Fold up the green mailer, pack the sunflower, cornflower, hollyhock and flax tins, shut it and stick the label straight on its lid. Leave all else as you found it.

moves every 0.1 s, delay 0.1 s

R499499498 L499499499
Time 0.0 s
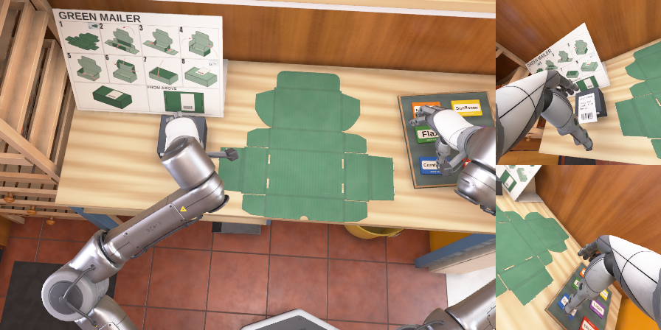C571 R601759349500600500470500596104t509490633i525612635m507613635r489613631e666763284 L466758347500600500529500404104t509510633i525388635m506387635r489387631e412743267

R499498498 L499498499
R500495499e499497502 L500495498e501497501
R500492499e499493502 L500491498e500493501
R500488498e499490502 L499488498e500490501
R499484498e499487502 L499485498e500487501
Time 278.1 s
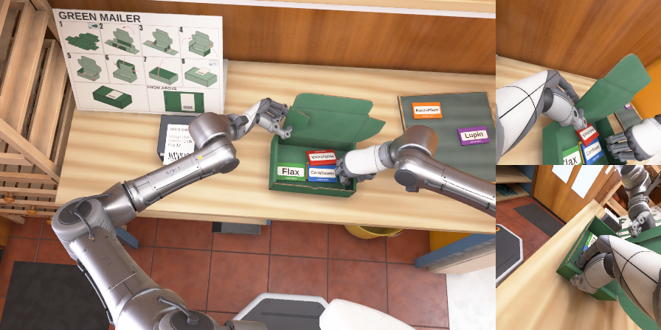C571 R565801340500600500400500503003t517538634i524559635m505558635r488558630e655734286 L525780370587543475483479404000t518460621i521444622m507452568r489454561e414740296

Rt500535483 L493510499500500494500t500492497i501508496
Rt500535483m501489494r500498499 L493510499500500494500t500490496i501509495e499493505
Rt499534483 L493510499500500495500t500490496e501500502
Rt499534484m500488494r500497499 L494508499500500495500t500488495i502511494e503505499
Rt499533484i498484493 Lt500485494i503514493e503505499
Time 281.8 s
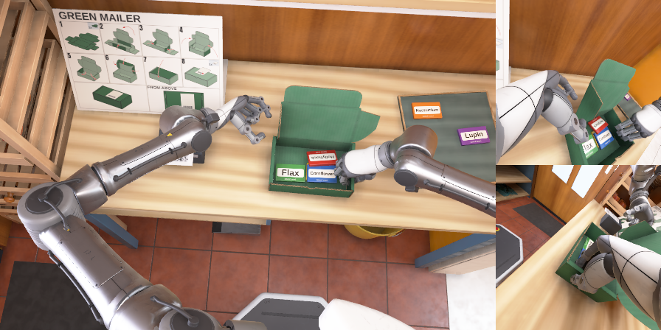C571 R564801340500600500400500503003t517540633i523560635m505559635r489559630e655734286 L509777368580550467471485406029t515481622i517418623m507453580r489457571e405721298

Rt494532485 L493499480513521511500
Rt494532485 L494500479513522511500
Rt494532485 L493500479513522512500
Rt494532485 L493500478514522512500
Rt494532485 L494501479514522511500
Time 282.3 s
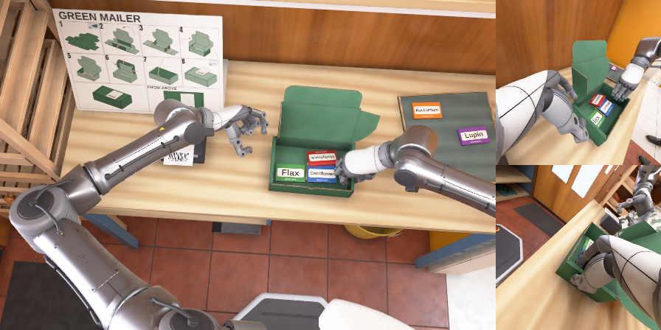C571 R564801340500600500400500503003t517540633i523560635m505559635r489559630e655734286 L503779358554573457439498421028t515480622i517418623m507453580r489457571e403719296

Rt493532485 L497502480514522511500
Rt493532485 L504505483515521510500e505494509
Rt493532485 L510507486515521508500
Rt493531485 L515509488516521507500
Rt493531485m500486493 L517510490517521507500
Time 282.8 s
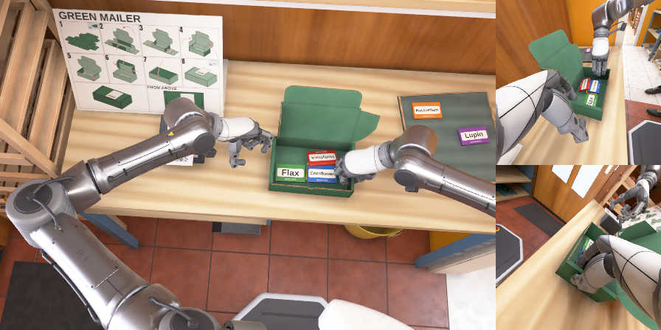C571 R564801340500600500400500503003t517540633i523560635m505559635r489559630e655734286 L502782348520592467411503455028t515480622i517418623m507453580r489457571e405717300

Rt493531485 L517511490517521506500
Rt493531485 L517511490517520506500
Rt493532485 L517511490518520506500
Rt492532485 L515510490516518505500
Rt492532485 L509506494509511503500
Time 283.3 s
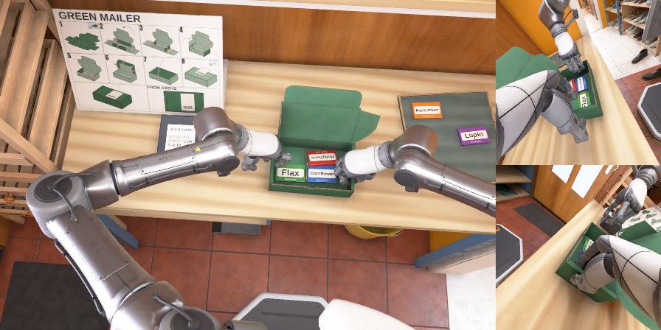C571 R564801340500600500400500503003t517540633i523560635m505559635r489559630e655734286 L509789345503600492401502489028t515480622i517418623m507453580r489457571e410720304

Rt492531485 L503501497
Rt492531485
Rt492531485 L500499499
Rt496522491i499488495m500490495r500499500 L502499500501500500500t499503502i499497502
R502500499500501501500t498507498i500497499m500497499 L506500501502501499500t499506505i500494505
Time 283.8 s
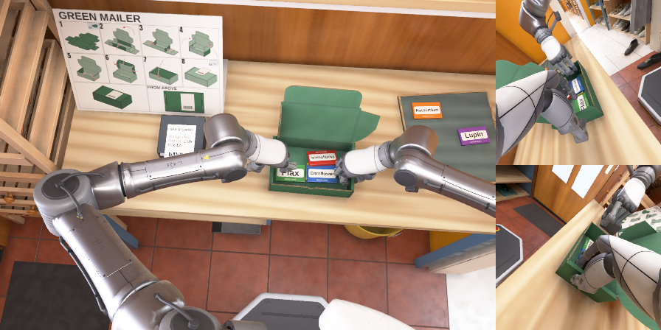C571 R564801340500600500400500503003t517540633i523560635m505559635r489558630e655734286 L511790344500600500400500499028t515480622i517418623m507453580r489457571e411721305

R503498499t500499500i500501500m500501500r500501500 L509501502503501498500t498509508i500492508
R504496499500501501500 L511501502503501498500t498509509i501493509
R503493499500502502500i500501500m500501500r500501500 L511501502504501498500t498509507i500496506
R501486499500503501500t500500499i500501500r500501500 L510502502504501498500t499505504i500496504
R501481500499505500500t500498500i499503500m500503500r500504500 L509504502503501498500t500502501i500497501
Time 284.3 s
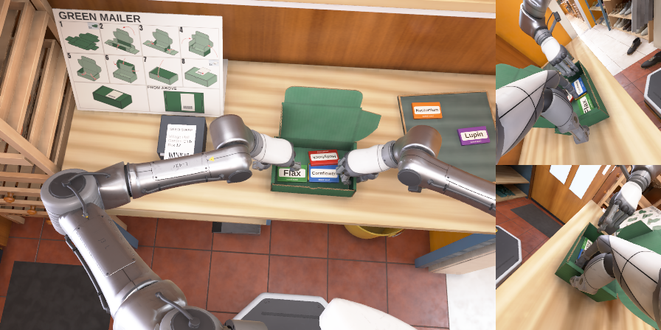C571 R566800341498600500400498505008t516537634i524561636m505561635r489560630e656734284 L516791345503600505400503501045t512492633i517408634m507453580r489457571e413724305

R504478504497510501500t499494500i500508500m500509499r500506499 L507510501502501498500
R507479507495514504500t499494501i501507500m501508500r500508500 L504517501502501498500
R510484511492518507500t499497501r500506501e509494494 L502522500
R514489514490522509500 L501523499
R515492515490524510500r500502501 L501520499
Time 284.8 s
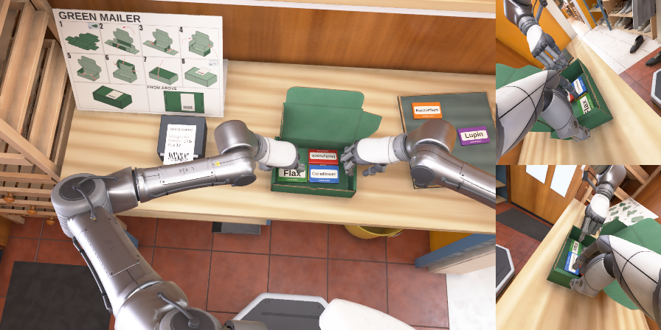C571 R568790343491599493404493526022t515531634i524569635m506569635r489568630e660730282 L519798347506599508400506503049t511494634i517405635m507453580r489457571e416730305

R516493515490524511500 L500517499
R516494515489524511500 L500515499
R515494515489525511500 L499513499
R516495515490525511500 L499507499
R516495515490524511500
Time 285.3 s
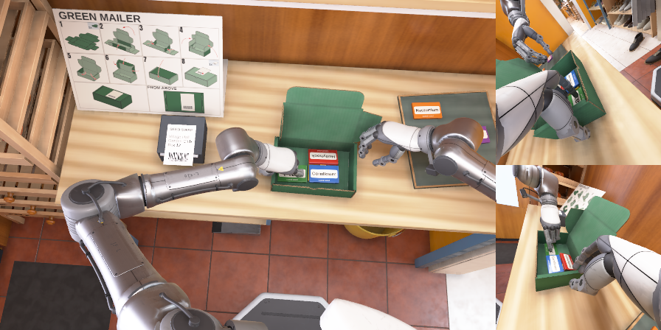C571 R577786352463591483432486571021t515532635i524569636m506569635r489570631e666733273 L520807347507599508400507503049t511494634i517405635m507453580r489457571e418735303

R515495515489524511500
R515495515489524511500
R515495514490524511500
R514496515490523511500 Li500501501
R512498519491520512500
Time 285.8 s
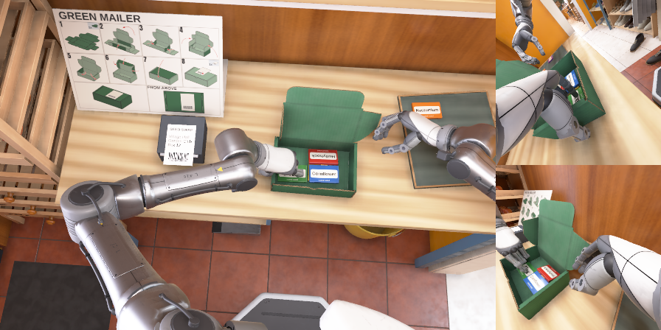C571 R584783360440579487468491594021t515532635i524569636m506569635r489570631e667736267 L520807347508599509400507503049t511494634i516404635m507453580r489457571e418735303

R508502524492516513500
R502508529494510514500
R494510530497505513500
R484507522499502509500
R478502512
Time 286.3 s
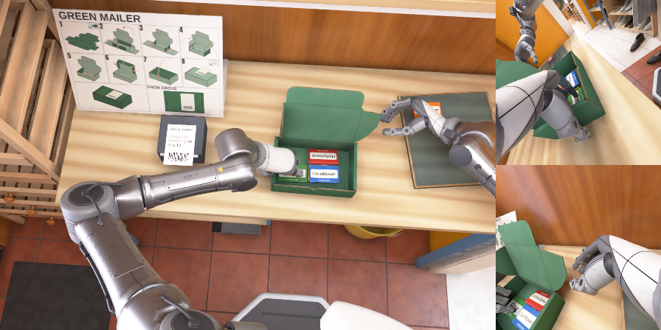C571 R586784374420560494493500600021t515532635i524569636m506569635r489570631e661743270 L520807347508599509400508503049t511494634i516405636m507453580r489457571e418735303

R484500504
R494499500501500500500
hold
L500503499
R499500499t500499500i500501500m500502500r500501500
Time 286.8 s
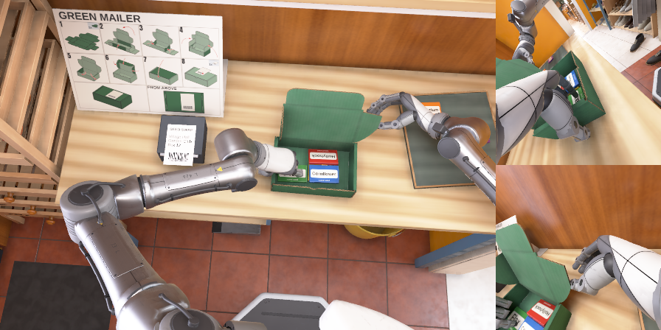C571 R580785378418557495493500600021t515532635i524569636m506569635r489570631e656745273 L520807347508599509400508503049t511494634i516405636m507453580r489457571e418735303

R494501496500500499500t499495500i500505500m500505500r500505500 L499504499
R492501494500499498500t499492500i500508500m500508500r500508500e500498501 L499505499
R496497491500499500500t498488499i500511500m500510500r500510500
R500492489500500502500t498485499i500511500m500511500r500511500
R500491487t498486499 L500505499
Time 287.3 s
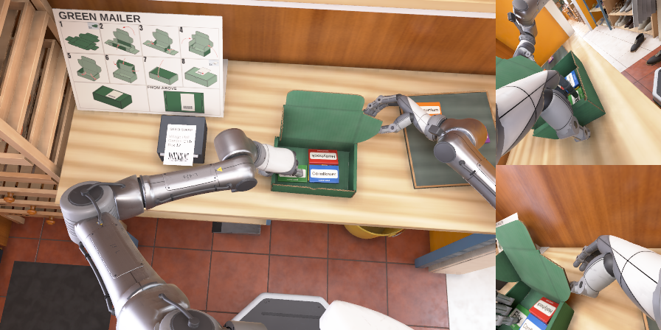C571 R578785375419558494492500600036t514525634i524577636m506577635r489578631e657745273 L520807347508599509400508503049t511494634i516405636m507453580r489457571e418735303

R500491487500500502500t498489499
R498493488500500503500
R496494490500500503500t499496500
R494494492499500503500t500499500 Li500500499
R493494493499500503500t500500501
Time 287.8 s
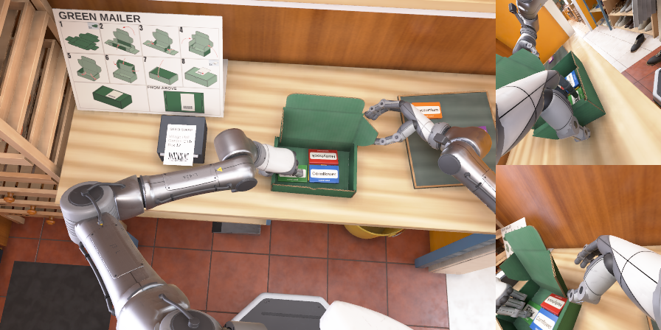C571 R577781369416554494493499600057t512512633i524584636m506585635r489585631e660745268 L520807347509599509400508503049t511494634i516405636m507453580r489457571e418735303

R491494494500500503500t500502501 L499505499
R490494495500500503500t500502501 Li500500501
R489495496500500503500t500503501
R489496498500500503500t501503500
R489496499499500502500t501504500
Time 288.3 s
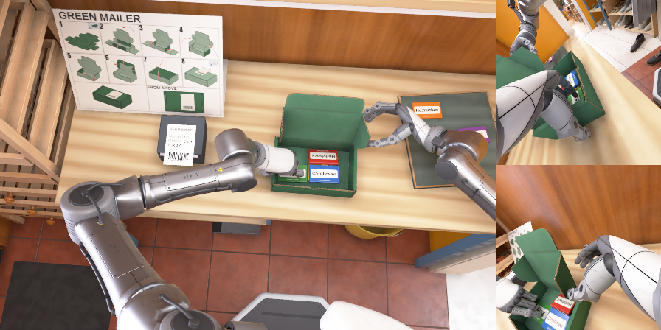C571 R573778367414550494493499600055t512513634i524584636m506585635r489585631e660747266 L520808346508599509400508503049t511494634i516405635m507453580r489457571e418735303

R491496500499500502500
R495498500 Li501500501
R498499500t500502500
Rt500502500
Rt500503500
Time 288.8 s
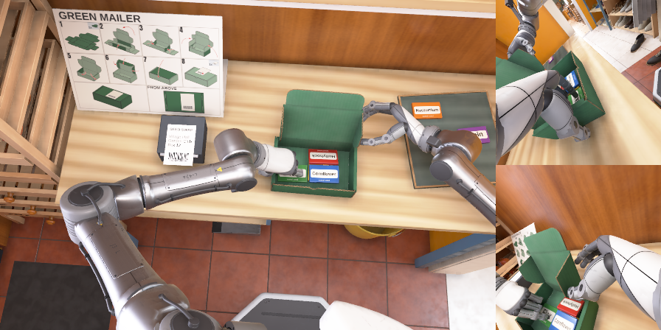C571 R569777367412548493493500600052t513516634i524584636m506585635r489585631e658748267 L520807347509599509400508503049t511494634i516405636m507453580r489457571e418735303

hold
R498500500499500500500i500498500m500498500r500498500 Li501500500
R494502501494501501500t501505500i500495500m500495500r500495500
R489504501490502501500m500495500
R487504501488503501500t501505500i500495500m500495500r500495500
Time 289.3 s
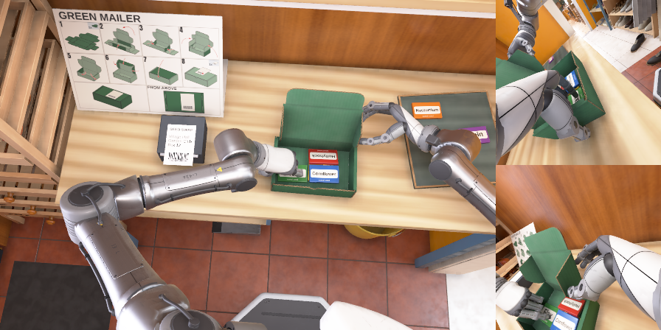C571 R568778367412546491493506600047t513518634i524581636m506582635r489582631e656749269 L520807347509599509400508503049t511494634i516405636m507453580r489457571e418735303

R487503502489503501500t501505500i500495500m500495500r500495500
R490501502493502500500t501505500i500495500m500495500r500495500
R493500501t500499500i500495500m500495500r500495500
R494499501500500500500i500495500m500495500r500495500
R494499501i500495500m500495500r500495500 Li501501500
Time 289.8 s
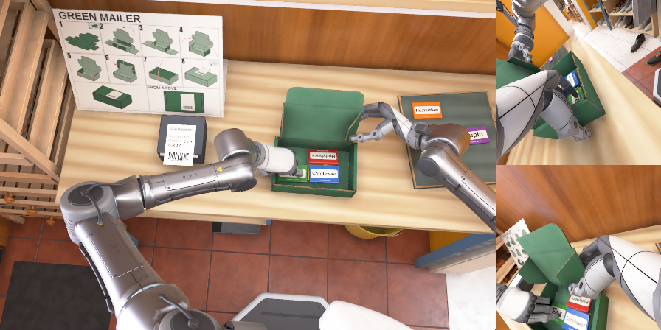C571 R563779368411544488496519598035t514523634i524575636m506575635r489575631e653750271 L520807347509599509400508503049t511494634i516404635m507453580r489457571e418735303

R494499502i500494500m500495500r500495500
R494499501i500494500m500495500r500495500
R496499500i501500500m500495500r500495500
Rm500495500r500495500
R499499500m500494500r500495500
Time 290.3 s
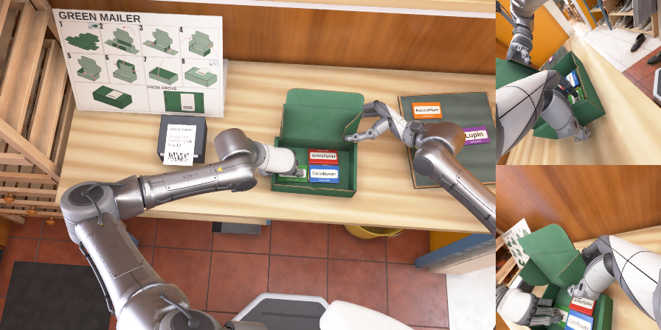C571 R560779369411544488496519598032t513519634i525568636m506567636r489568631e652751273 L520808347509599509400508503049t511494634i516404635m507453580r489457571e418735303

Rt501504500i500498500m500499500r500495500
Rt502519497i499490498m500496498
Rt503533491i498483494m500493496
Rt504539487i497480492m500489495
Rt501526490i497483492m500490494 Li500502501
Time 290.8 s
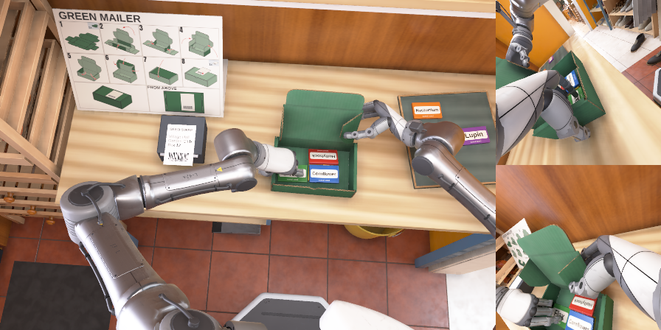C571 R560779369411544488496519598015t516532633i525564635m506562635r489561631e651751273 L520808347509599509400508503049t511494634i516404635m507453580r489457571e418735303

Rt499519493i498483493m499488495r500497500
Rt498511497i499486496m499490497r500495500
Rt497509497i499488496m499491497
Rt497510496i497490496
Rt498515495i497487495m500489496r500496500
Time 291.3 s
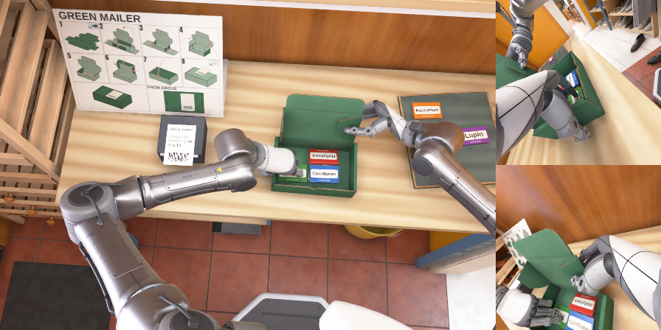C571 R560778369411544488496519598003t517539632i525558634m506557634r489557632e651751273 L520807347509599509400508503049t511494634i516404636m507453580r489457571e418735303

Rt498511497i498491497m500492497r500497500
Rt499504499i500498499m500498499r500499500 Li501503500
Rt500501500i501502500m500502500r500502499
Rt500500499r500503500
Ri501501500m500502500 Li501503501
Rt500499499i500501499r500502500
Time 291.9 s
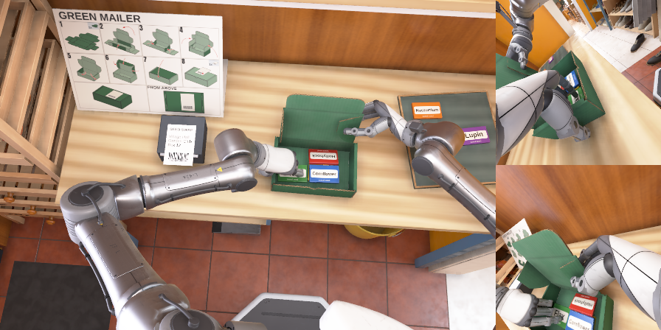C571 R560779369411544488496519598007t516536632i525560634m506559635r489558632e651751273 L520808347509599509400508503049t511494634i516404635m507453580r489457571e418735303

Rt500498500i500503500m499503499r500504500
Rt499493501i500511500m499510499r500508499
Rt498487502i501517501m500518500r500514500
Rt497482502i500521501m501517501r500518500
Rt497483501i499512501m501512501
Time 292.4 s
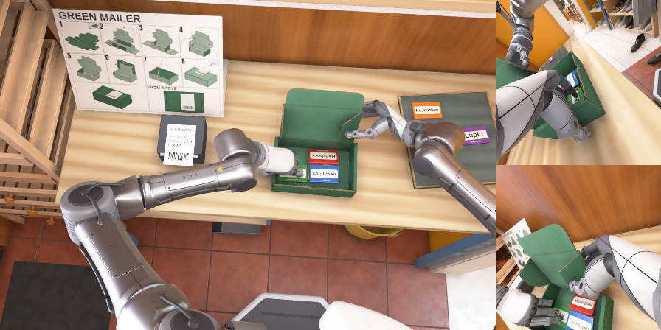C571 R560779369411544488496519598032t514525633i526574635m505573634r489569631e651751273 L520807347509599509400508503049t511494634i516405636m507453580r489457571e418735303

Rt498488500i499503501r500509500
hold
Ri500498500
Rt500501500
Rt501503500 Li502503500
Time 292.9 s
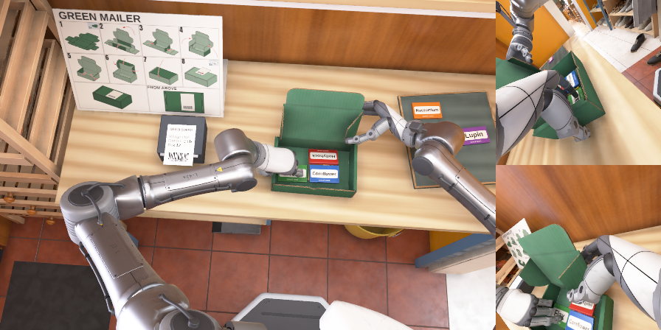C571 R560779369411544488496519598054t512510634i525580636m506581635r489581632e651751273 L520807347509599509400508503049t511494634i516405636m507453580r489457571e418735303

Rt501505500
Rt501506500
Rt501506500
Rt501506500
Rt501505500 Li501503501
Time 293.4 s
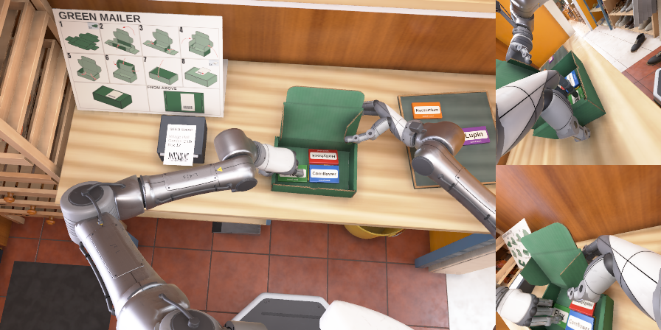C571 R560779369411544488496519598049t513515634i525580635m506581635r489581632e651751273 L520807347509599509400508503049t511494634i517404635m507453580r489457571e418735303

Rt501505500
Li501504501
hold
hold
R501500499
R502499499
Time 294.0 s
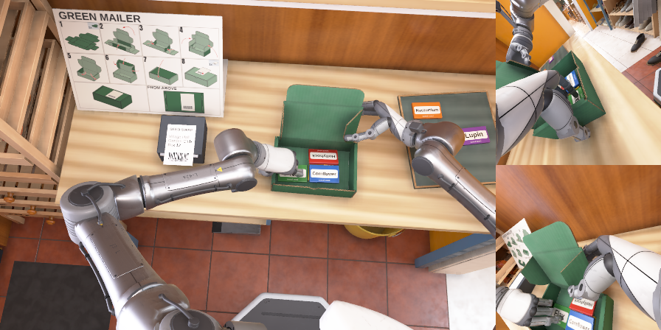C571 R560779369411544488496519598045t513519634i525580635m506581635r489581632e651751273 L520807347509599509400508503049t511494634i517404636m507453580r489457571e418735303

R506499498 Li500504500
R510498497t500501500
R513497497
R514497497
R517496497t500499500
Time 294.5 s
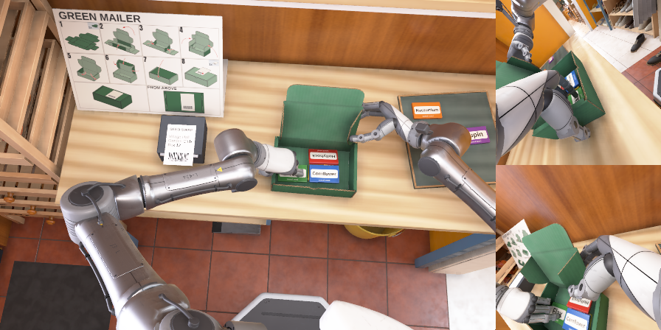C571 R565778368411544488496519598044t514520634i525580635m506581635r489581632e655749270 L520808347509599509400508503049t511494634i516405635m507453580r489457571e418735303

R520494498 Li501504501
R522491498500500498500
R520487498502501495500t500501500
R515478498505502488500
R508470498507504481500t500502500
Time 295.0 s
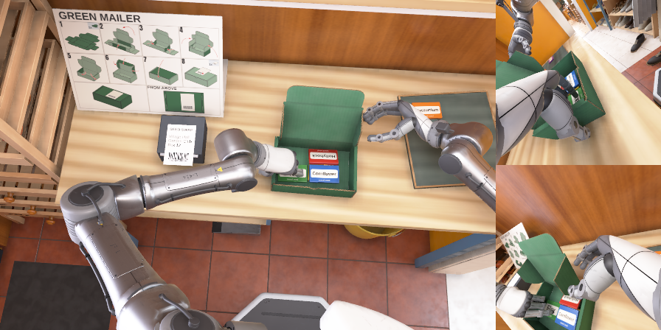C571 R575774367412547489497517598045t513519634i525580635m506581635r489581632e661744268 L520807347509599509400508503049t511494634i516405636m507453580r489457571e418735303

R501464499509504476500
R494460500509504474500
R482457502507503474500 Li502503500
R470455505504502474500
R459454507501501473500
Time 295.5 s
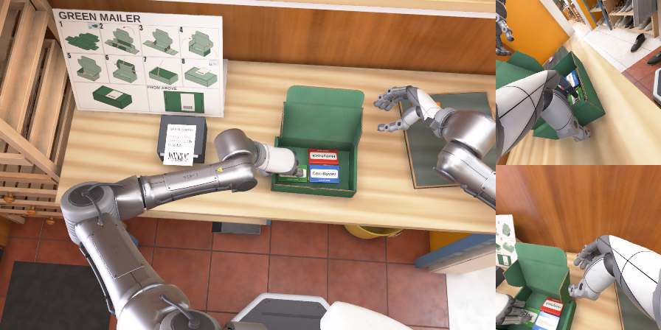C571 R576757367439580503509503600043t514521634i525580635m506581635r489581632e662736275 L520807347508599509400508503049t511494634i516405635m507453580r489457571e418735303

R456458506499500475500
R471473502499499484500
Li501504501
R500498499
R502499499500500500500e500496502 Li500505501
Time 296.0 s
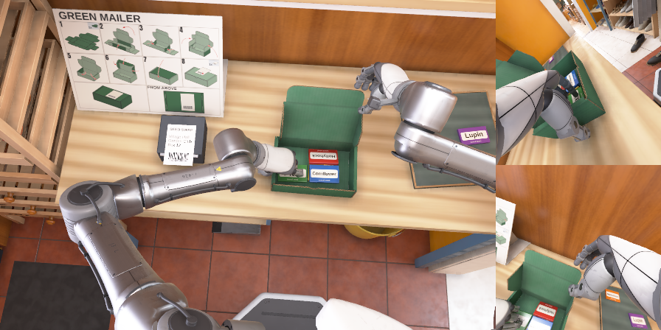C571 R561741370469595503510500599043t514521634i525580635m506581635r489581632e648723299 L520808347509599509400509503049t511494634i517403635m507453580r489456571e418735303

hold
Li501504501
hold
hold
R500500500
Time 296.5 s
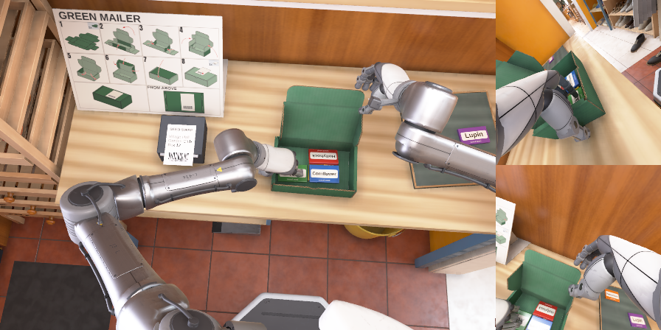C571 R562741370469595503510500599043t514521634i525580635m506581635r489581632e648722300 L520807347509599509400508503049t511494634i516404636m507453580r489456571e418735303

hold
hold
R497500502499500499500r500499500 L499505499500500503500
R486504513495500496500t501503500i500496500m500497500r500496500 L499505498502500503500
R474509525491499492500t501504500i500495500m500496500r500494500 L499505498504500502500i501504500
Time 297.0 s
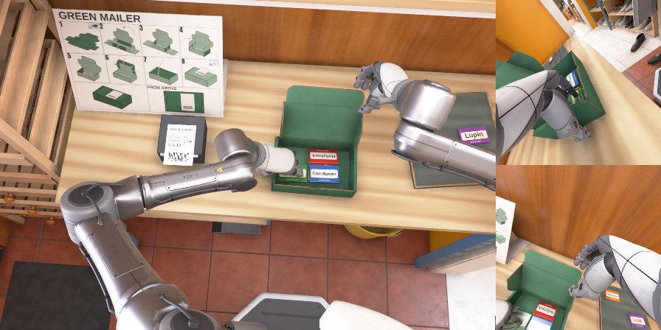C571 R561742371470595502510501599043t514521634i525580635m506581635r489581632e648722300 L520807347508599509400508503049t511494634i516405636m507453580r489456571e418735303

R468511531489499490500t501504500i500495500m500496500r500494500 L498506498505500502500
R469511529490499490500t501504500i500495500m500496500r500494500 L498506498505500502500
R479515515494499494500t501503500i500495500m500496500r500494500 L498505497505499502500
R491519501498500497500t501503500i500495500m500496500r500494500 L499505498505499502500
R499520494t501503500i500495500m500496500r500494500 L500505498505500503500
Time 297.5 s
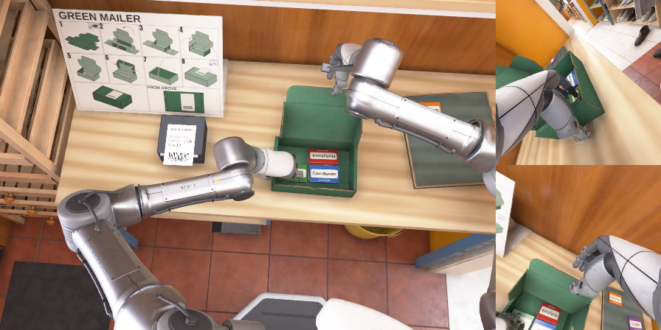C571 R547749383484598485510517598030t515527634i525572635m506574635r489571632e626715315 L520808346510598518400509503049t511494634i516404635m507453580r489456571e417738299

R501518493t501504500i500495500m500496500r500494500 L500505498505500503500
R501512496501500500500i500495500m500496500r500494500
R500504498501500500500t501504500i500495500m500496500r500494500 L499505499501499502500i501505501
R500500500502500500500t501504500i500495500m500496500r499494500
Ri500495500m500496500r499494500
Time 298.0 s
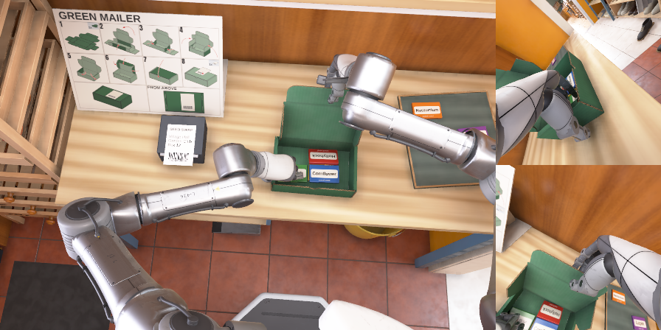C571 R547756381485598486510515598018t515532634i525564636m506568635r489562632e626720314 L520808346510597524401509504049t511494634i516404635m507453580r489456571e416740296

R501499499501500500500t501504500i500494500m500496500r500494500
R501499498501500500500t501504500i500494499m500496500 Li502505500
R501500499502500500500i500494499m500496500 Li502505500
Rt501504500i500496500m500496500
R500500499501500500500t501504500m500496500
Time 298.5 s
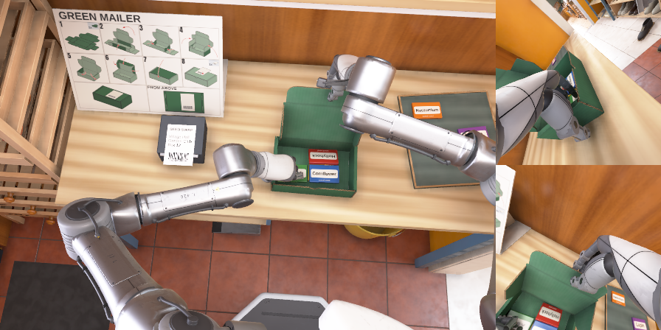C571 R547755381485598489510512599005t516537634i525556635m506562635r489555632e627721313 L520808346510597524401509504049t511494634i516404635m507453580r489456571e416741296

R500500499501500500500t500499500m500496500
Rm500496500
Rt500503499i499497499m501500500r500498499
Rt501511497i499495498m500500499 Li502506501
Rt502517495i498491496m500498498r500497499
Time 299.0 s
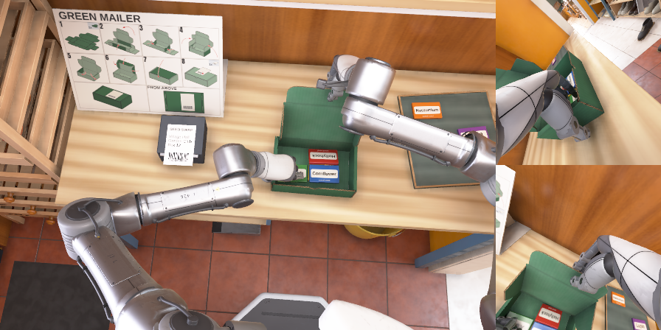C571 R547756381485598490510511599002t516537634i525554636m507557635r489555632e627721313 L520808346510597524401509503049t511494634i516404635m507453580r489456571e416741296

Rt502518494i498490496r500497499
Rt501516495
R501499499t501516495r500496498
Rt501516495
R501499499t501516494i496489495
Rt501515494
Rt501515494 Li502506501
Rt501515495
R501499497504500500500t501515495
